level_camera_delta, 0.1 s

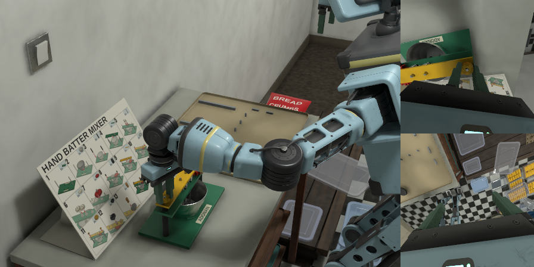R 478 721 1909, 0 100 0, 52 0 86, 110. L -92 913 1125, 1 100 1, -72 1 -69, 25. Base. Camera 1067, 0 53 85, 100 -1 0

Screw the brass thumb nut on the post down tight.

R500500500 L500500500500507500488
